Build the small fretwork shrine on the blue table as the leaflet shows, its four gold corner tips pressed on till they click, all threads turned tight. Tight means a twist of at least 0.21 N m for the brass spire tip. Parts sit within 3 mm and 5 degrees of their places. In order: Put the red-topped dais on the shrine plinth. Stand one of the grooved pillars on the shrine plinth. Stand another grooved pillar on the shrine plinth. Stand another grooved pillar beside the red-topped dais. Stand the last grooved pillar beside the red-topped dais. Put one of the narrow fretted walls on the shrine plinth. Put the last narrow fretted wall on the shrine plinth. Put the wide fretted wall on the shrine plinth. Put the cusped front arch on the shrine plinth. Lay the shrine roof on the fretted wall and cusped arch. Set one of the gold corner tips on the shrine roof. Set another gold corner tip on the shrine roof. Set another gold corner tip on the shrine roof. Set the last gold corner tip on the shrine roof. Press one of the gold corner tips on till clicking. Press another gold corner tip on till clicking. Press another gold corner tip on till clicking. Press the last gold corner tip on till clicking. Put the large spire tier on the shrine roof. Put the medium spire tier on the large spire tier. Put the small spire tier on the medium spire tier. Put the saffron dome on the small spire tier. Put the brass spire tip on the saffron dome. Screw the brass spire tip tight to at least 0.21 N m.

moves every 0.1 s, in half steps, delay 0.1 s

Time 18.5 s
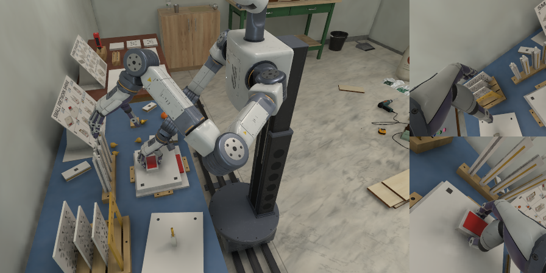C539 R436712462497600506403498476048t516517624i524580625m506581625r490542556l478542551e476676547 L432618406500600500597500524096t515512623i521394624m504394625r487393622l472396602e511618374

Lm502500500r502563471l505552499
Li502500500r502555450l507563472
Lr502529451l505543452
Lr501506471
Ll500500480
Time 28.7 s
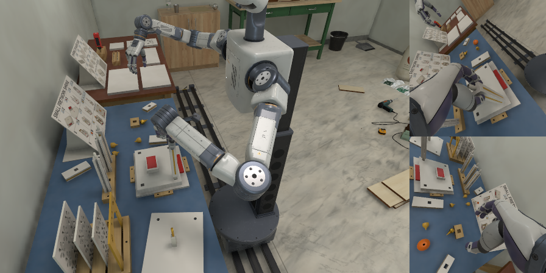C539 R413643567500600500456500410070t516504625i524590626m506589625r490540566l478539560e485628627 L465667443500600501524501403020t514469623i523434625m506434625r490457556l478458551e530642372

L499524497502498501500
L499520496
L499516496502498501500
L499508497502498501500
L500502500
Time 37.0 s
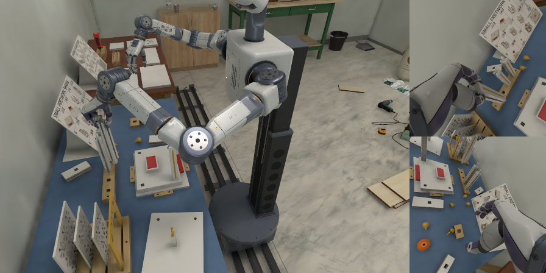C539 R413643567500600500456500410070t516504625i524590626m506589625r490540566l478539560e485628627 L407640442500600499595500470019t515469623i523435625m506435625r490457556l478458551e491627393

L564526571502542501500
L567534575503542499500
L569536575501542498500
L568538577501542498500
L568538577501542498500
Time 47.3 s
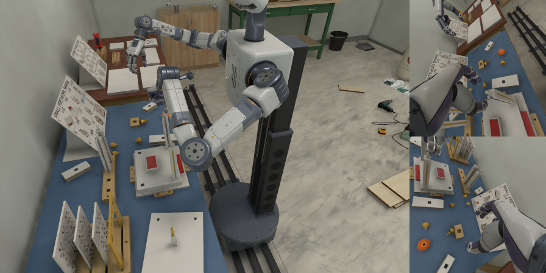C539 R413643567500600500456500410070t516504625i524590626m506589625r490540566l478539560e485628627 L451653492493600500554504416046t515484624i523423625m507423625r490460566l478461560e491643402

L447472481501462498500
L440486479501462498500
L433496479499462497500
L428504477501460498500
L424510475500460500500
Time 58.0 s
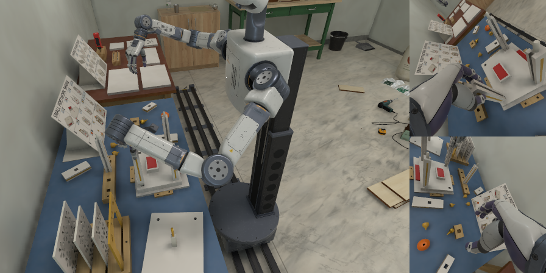C539 R413643567500600500456500410070t516504625i524590626m506589625r490540566l478539560e485628627 L429670433497600499523500403020t517469624i524434625m506435625r490457556l478458551e506649390

L500508500
L500514500
L500518500
L500524500500504500500
L501532498501506498500
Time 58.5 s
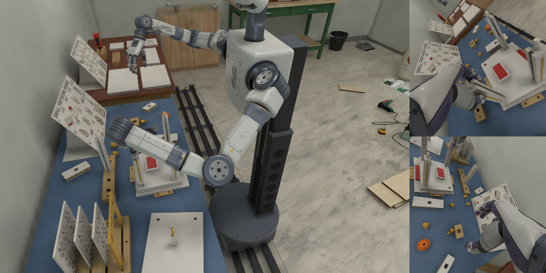C539 R414643568500600500456500410070t516504625i524590626m506589625r490540566l478539560e485628627 L429671434496600499523500403020t517469624i524434625m506435625r490457556l478458551e507650390

L499538497501508498500
L498542495501508496500
hold
hold
hold
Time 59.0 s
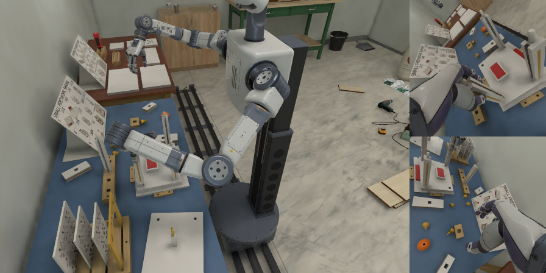C539 R413643567500600500456500410070t516504625i524590626m506589625r490540566l478539560e485628627 L429675433497600501518501402019t518470624i524435625m506436624r490457556l478458551e506651391

L503514499498500499500
hold
hold
L498502499
L500492500
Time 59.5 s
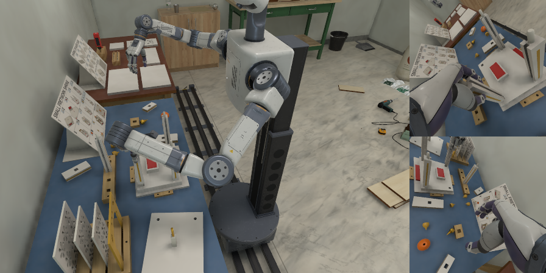C539 R414643568500600500456500410070t516504625i524590626m506589625r490540566l478539560e485628627 L430675433497600500518501402017t517469624i524436625m506437624r490457556l478458551e507651390

L500490500500500500500
hold
L502496501
hold
hold
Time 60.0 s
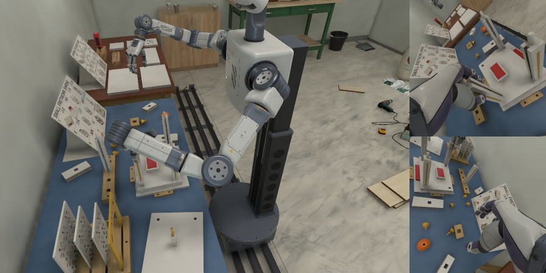C539 R413643567500600500456500410070t516504625i524590626m506589625r490540566l478539560e485628627 L430674433497600500518501402019t517469624i524435625m506436625r490457556l478458551e506651390

L499500502
L501500504
L501500504
hold
L499504502
L500508500
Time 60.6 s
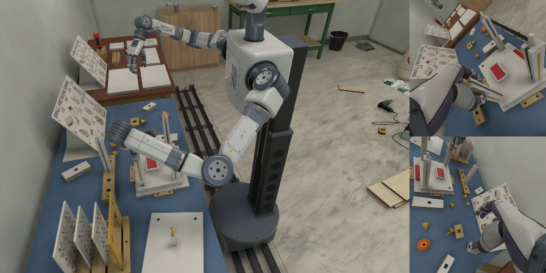C539 R413643567500600500456500410070t516504625i524590626m506589625r490540566l478539560e485628627 L430674434497600500518501402020t517470624i524435625m507436625r490457556l478458551e506651390

L500514500
L500518500
L501524498
L499534496501500498500
L498538495
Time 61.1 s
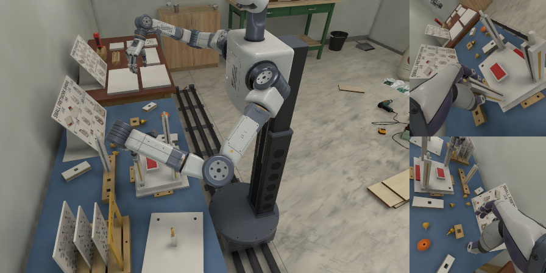C539 R414643568500600500456500410070t516504625i524590626m506589625r490540566l478539560e485628627 L430675434496600501518501402019t517470624i524435625m506436625r490457556l478458551e507651391

L498542495501498496500
hold
L499532496501500496500
hold
hold
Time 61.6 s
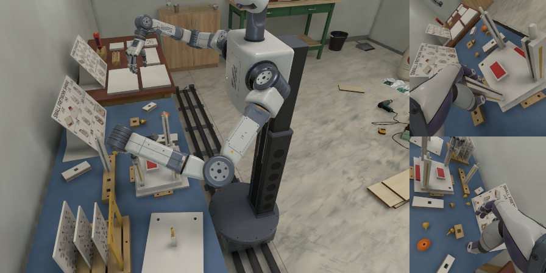C539 R414643568500600500456500410070t516504625i524590626m506589625r490540566l478539560e485628627 L429677434496600502519502402020t517470624i524435625m506436624r490457556l478458551e507652391

hold
L501516498
L501508498
L501500498500500500500
L500494500
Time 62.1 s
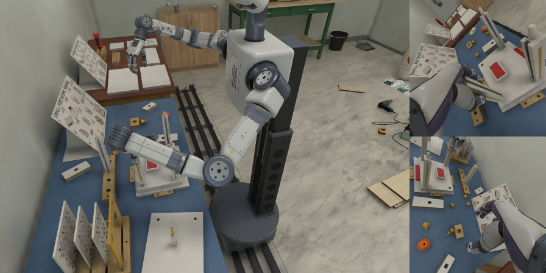C539 R414643568500600500456500410070t516504625i524590626m506589625r490540566l478539560e485628627 L429677434497600502518502402020t517470624i524435625m506436624r490457556l478458551e507652391

L500494500
hold
hold
hold
hold
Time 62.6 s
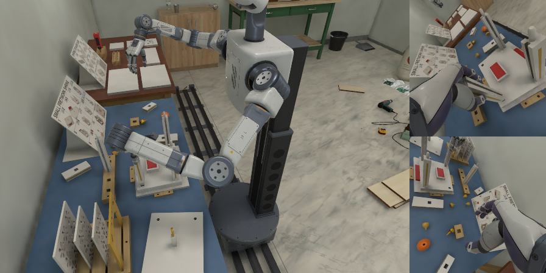C539 R413643567500600500456500410070t516504625i524590626m506589625r490540566l478539560e485628627 L429676434496600502518502402020t517470624i524435625m506436624r490457556l478458551e507652391

L498500499
L496498501
hold
L500500500
L501504498
L501508498
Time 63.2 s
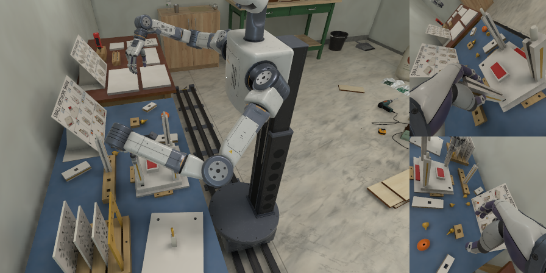C539 R413643567500600500456500410070t516504625i524590626m506589625r490540566l478539560e485628627 L429676434497600502518502402020t517470624i524435625m506436624r490457556l478458551e507652391

L500514500
L499518502
L501522503
L504522501499500502500
L504518501
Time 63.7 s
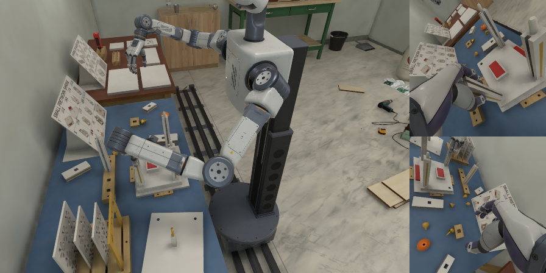C539 R413643567500600500456500410070t516504625i524590626m506589625r490540566l478539560e485628627 L429681434497600502518502402020t517471624i524435625m506436624r490457556l478458551e507653391

L504514501499498502500
hold
hold
hold
R493504478500504500500t499505500i500495500m500494500 Lt501475491i498511497m499511496
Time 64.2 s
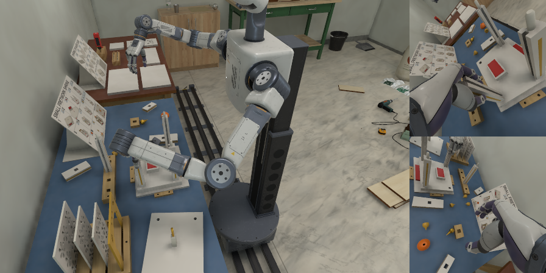C539 R413643567500600500456500410070t516504625i524590626m506589625r490540566l478539560e485628627 L429683434495600501519502402020t517471624i524435625m506436624r490457556l478458551e509655391

R489508454500510500500t499511500i500489500m500489500 Lt500491498i499504499m500504499
R480514423500516500500t500511500i500489500 Lt500501500i500499500m500499500
R474516406500522500500t500507500i500498500m500497500l500500499 L498500499t500503500i500497500m500497500
R472518393500524500500t500502500i500497500m500498500l501500500 L500490500t500504500i500495500m500495500
R472516393500524500500t500505499i500496499m500496499l501500499 L500474500t499511500i500489500m500488500r500502504l500502504
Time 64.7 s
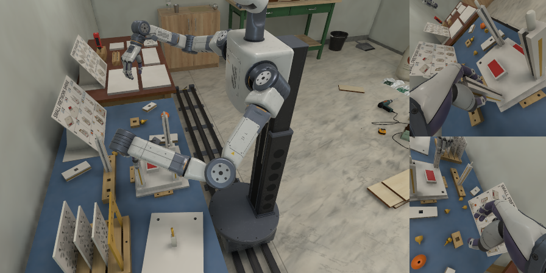C539 R409646552501600500445500416050t515515625i524580626m506580625r490540566l478539559e478633621 L429682434495600501519502402025t516473624i524433625m506434625r490457556l478458551e509655391

R474516393499524502500t501514498i499490499m500490498r500501498l501501498 L500454500i500492500m500491500l500501503
R474516393499526502500t500504500i500498500m500498500r500501500l500501500 L503438499t499506500i500496500m500495500r500502507l501502506e489472488
R474518393499526502500t500496501i500503501m500503501r500500501l500500501 L502420501500496500500
R472518393500524500500m500505501 L504410495500490500500t500499500r500500502l500500503
R472518393500524500500t500495500 L516414474500480500500r500500502l500500502
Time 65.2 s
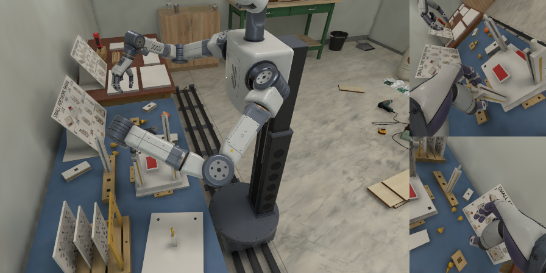C539 R403650524501600500428500430042t515519625i524577626m506576625r490540566l479539559e463640603 L430668434495600501521502402043t515483624i524425625m506425625r490459563l478461557e507649389

R472518393500524500500 L529426447501470498500r500500502
R475518391501524503500 L544446422501464496500l501501502
R474516393501524503500 L553462409501464496500m500500501r500500502l501500501
R474518393499524502500 L557472404499464497500l501500501
R474518393499526502500 L555472403499464497500r500501501
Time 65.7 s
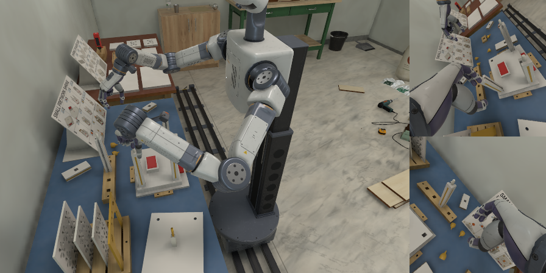C539 R396655497501600500415501447047t515516624i524578626m506578625r490540566l479539560e452642579 L439653417497600500546502411042t515482624i524425625m506425625r490459565l479461559e516644379

R473520395500526500500 L555474403501462496500
R472518393500524500500 L555472403501462496500
R472518393501524503500 L558472402501464498500
R473516395501524503500 L555474405501466498500
R479514416499520502500 L544478422501470498500
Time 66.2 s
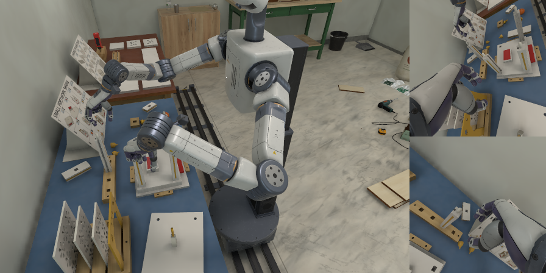C539 R389659470500600500406501467047t515516624i524578626m506578625r490540566l479539560e448640551 L454646393499600500572501431042t515482624i524425625m506425626r490460566l479461559e538637368

R486512438499514502500 L533484444501478498500
R490508469499508502500 L518490472501488498500
L505496491
hold
hold
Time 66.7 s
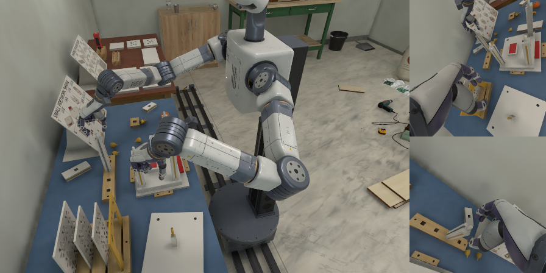C539 R386661459500600500403500475047t515516624i524578626m506578625r490540566l479539560e449636535 L460643383500600501581500441042t515482624i524425625m506425626r490460566l479461559e550631365

R500500500
R501508496t500504500i500497499m500499500
R500522494t500510499i500494499m500496499r500500498l500500498e500502500
R501540492t500504500i500497500m500498500r500500499l500500499
R501554492498500499500t501509499i500495500m500495499r500501498l500500498
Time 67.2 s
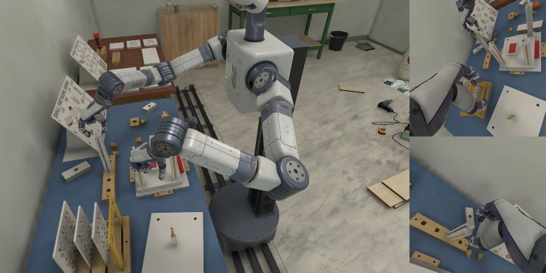C539 R387664458500600500403500475038t515522624i524574625m506576625r490540565l479539559e449637535 L460643383500600500581500441042t515482624i524425625m506425626r490460566l479461559e550631365

R503556492t500507500i500491500m500491500r500500501l500500501
R501544496t500508501i500489500m500489501
R501528498t499501501i500495500m500491501
Rt500497500i500501500
Rt501508498i499496499m500498499
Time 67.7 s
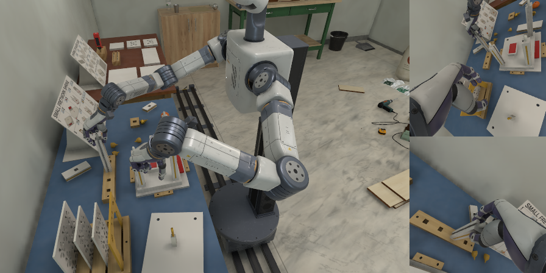C539 R387674457500600499403500475024t515527625i524566626m506565626r490540566l478539559e451641535 L460643383500600500581500441042t515482624i524425625m506425626r490460566l479461559e550631365

Rt502522493i499490497m500494496r500500498l501501498
Rt503532488i498484495m499489494r500500497
Rt503532486i498484494m499486493l501500497
Rt504532487i498483494m499485494r500500497l500500498
Rt504531487i498482494r500500497l500500498
Rl500500498
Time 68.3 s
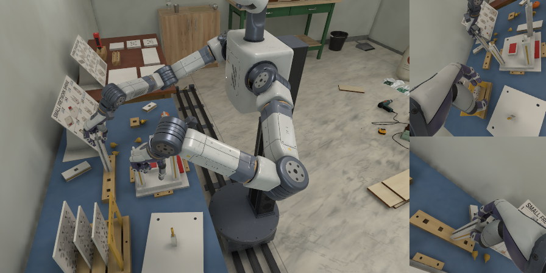C539 R387675457500600499403500475020t515530624i524565625m506565625r490540563l479539557e451642535 L460643383500600500581500441042t515482624i524425625m506425626r490460566l479461559e550631365

Rr500500497l501501498
hold
Rr500501497l500501498
hold
R500498500
R500488500r500501498l500501498
R500472500
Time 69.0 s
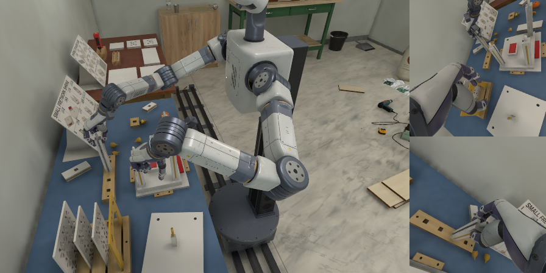C539 R387675457500600499403500475020t515530624i524565625m506565625r490541558l479541553e451642535 L460643383500600500581500441042t515482624i524425625m506425626r490460566l479461559e550631365

R500452500500498500500
R501438503500492500500r499502499
R505432504500480500500
R508430507500466500500
R511440512500460500500
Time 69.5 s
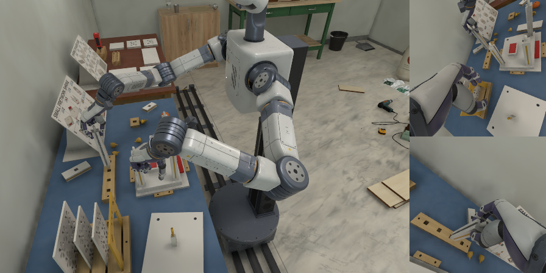C539 R387663457500600499405500469020t515530624i524565625m506565625r490543556l478542551e449637536 L460643383500600500581500441042t515482624i524425625m506425626r490460566l479461559e550631365

R514452515500458500500
R517466517500458500500
R521476518500458500500e492494540
R524486521501460498500
R527492525501460498500
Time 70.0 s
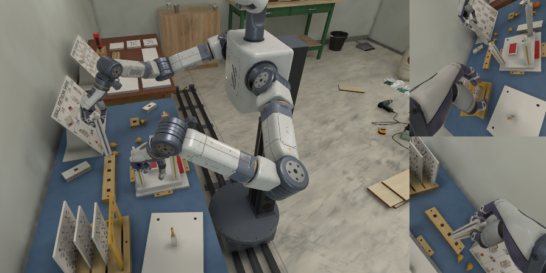C539 R391651461500600499422499437020t515530624i524565625m506565625r490543556l478542551e447634544 L460643383500600500581500441042t515482624i524425625m506425626r490460566l479461559e550631365

R529500525498458499500
R531506528498458499500
R530510530498460499500
R532514528501460498500
R534518529501458498500
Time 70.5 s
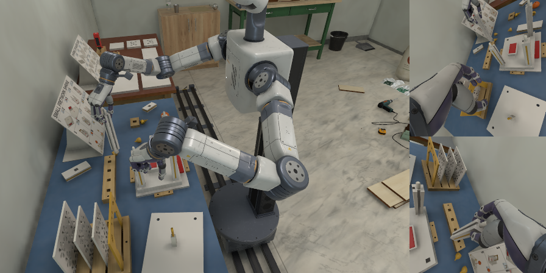C539 R398652468500600499449499414020t515530624i524565625m506565625r490543556l478542551e447637554 L460643383500600500581500441042t515482624i524425625m506425626r490460566l479461559e550631365

R534520531501458498500
R536522532498460499500
R536522532498460499500
R536522532500460500500
R534522531501458498500t505531487
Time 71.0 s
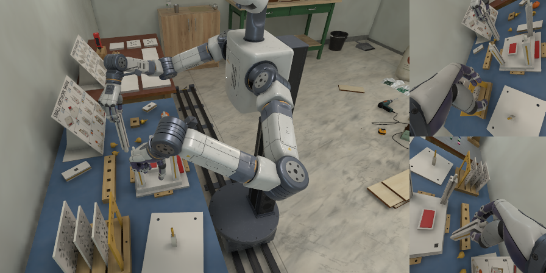C539 R407657475500600499483499401020t515530624i524565625m506565625r490543556l478542551e449642562 L460643383500600500581500441042t515482624i524425625m506425626r490460566l479461559e550631365

R534524531501458498500
R532522528501460498500
R529518525501468498500
R521512518500476500500
R511506510
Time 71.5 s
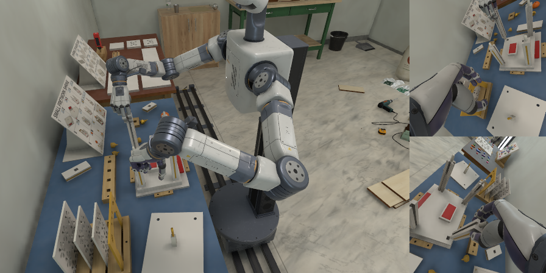C539 R415662483501600499517499401020t516530624i524565625m506565625r490543556l478542551e451645567 L460643383500600500581500441042t515482624i524425625m506425626r490460566l479461559e550631365

hold
R500500500501500498500
hold
hold
R504504501
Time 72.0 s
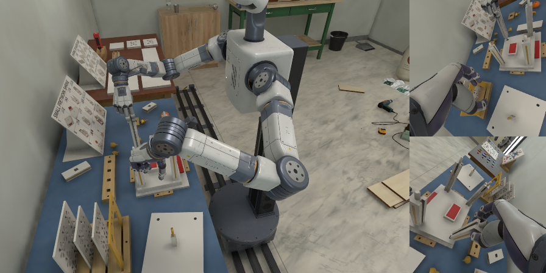C539 R417663484501600499523499403020t516530624i524565625m506565625r490543556l478542551e451646568 L460643383500600500581500441042t515482624i524425625m506425626r490460566l479461559e550631365

R506508502
Ri496481493
R502502501
R500502500
R500508500
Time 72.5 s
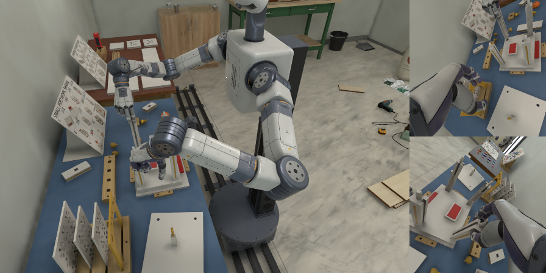C539 R418664485502600499522499403020t516530624i522565625m506564625r490543556l478542551e452647568 L460643383500600500581500441042t515482624i524425625m506425626r490460566l479461559e550631365

R500514500
R500516500
R500518500
R500520500
R500524500500498500500
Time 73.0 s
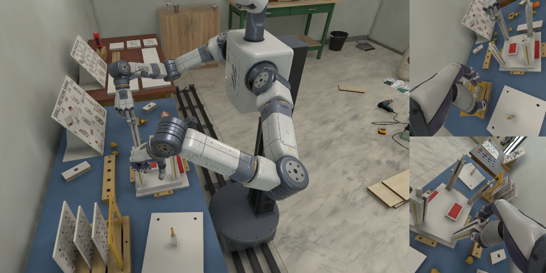C539 R418667485502600499523499403020t516530624i522565625m506564625r490543556l478542551e453648569 L460643383500600500581500441042t515482624i524425625m506425626r490460566l479461559e550631365

R498530499
R496534499501498496500 L498502499
R492520497501498496500
R498510499
hold
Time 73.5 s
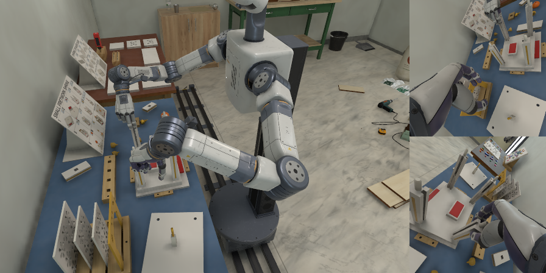C539 R417673484503600500524499403020t516530624i522565625m506564625r490543556l478542551e454650568 L459643383500600500581500441042t515482624i524425625m506425626r490460566l479461559e550631365

Rt503531487i499482494
R497504501
hold
Lt500501500i500498501
Lt499507501i500491502m500495500r500501505l500501501
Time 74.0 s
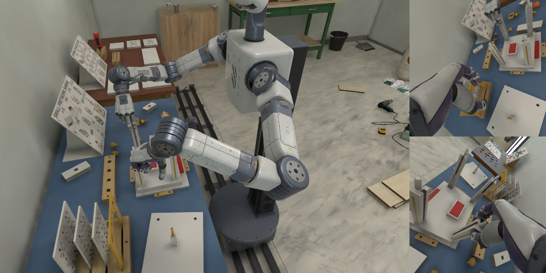C539 R417673484503600500525499403020t516530624i523565625m506564625r490543556l478542551e453650568 L460643383500600500581500441042t515482624i524425625m506425626r490460566l479461559e550631365

Lt499518501i499482501m499485501r499498527l501503513
Lt500526499i498474498m498477501r497471551l499491538
Lt500524498i497481498m498476500r497443550l494459547
Lm498482498r499443530l491437531
Li499495499r500462506l494447508
